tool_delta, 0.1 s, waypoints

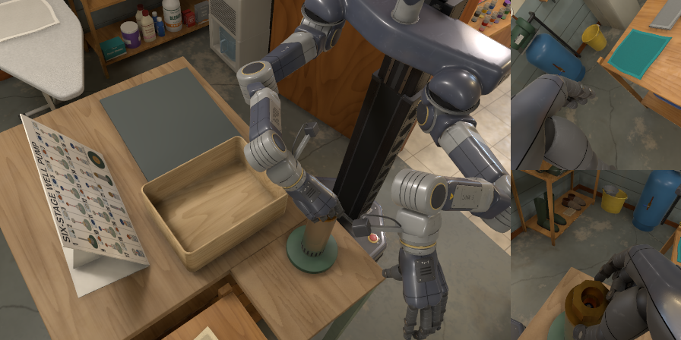R 206 874 533, 31 90 30, 70 0 -72, 38, tips 15 10 125, 15 83 125, 6 43 74, -10 41 66, -22 39 59. L 304 796 274, 0 100 0, -21 0 98, 96, tips 15 12 123, 21 -106 124, 4 -106 125, -13 -107 122, -28 -104 102. Base. Camera 1126, 4 81 58, 100 -5 0

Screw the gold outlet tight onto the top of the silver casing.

R500500500500500500489t499510500i500489500m500500500r500500498l500500500 L500499500 B500500500
